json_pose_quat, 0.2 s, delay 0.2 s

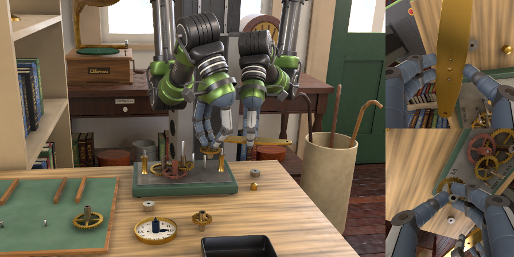R 495 -226 131, -7 -2 -100, -93 -35 7, 1, tips 0 -9 146, 12 10 147, -12 9 147. L 399 -79 88, -2 2 -100, 88 -47 -3, 32, tips 0 25 146, 12 -24 146, -12 -24 146. Base. Camera 1266 -559 441, -89 33 -32, 34 94 2
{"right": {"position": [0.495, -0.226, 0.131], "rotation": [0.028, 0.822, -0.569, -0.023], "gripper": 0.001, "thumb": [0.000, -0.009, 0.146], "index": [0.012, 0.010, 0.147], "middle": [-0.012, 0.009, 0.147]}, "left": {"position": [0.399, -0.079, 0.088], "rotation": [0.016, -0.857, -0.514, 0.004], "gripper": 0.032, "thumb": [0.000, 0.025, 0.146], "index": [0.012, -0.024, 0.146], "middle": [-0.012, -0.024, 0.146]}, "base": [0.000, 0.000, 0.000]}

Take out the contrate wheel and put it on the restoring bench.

{"right": {"position": [0.567, -0.218, 0.070], "rotation": [0.027, 0.827, -0.561, -0.024], "gripper": 0.000, "thumb": [0.000, -0.003, 0.143], "index": [0.012, 0.006, 0.146], "middle": [-0.012, 0.004, 0.145]}, "left": {"position": [0.398, -0.079, 0.089], "gripper": 0.017, "thumb": [0.000, 0.006, 0.140], "index": [0.012, -0.009, 0.141], "middle": [-0.012, -0.009, 0.142]}}
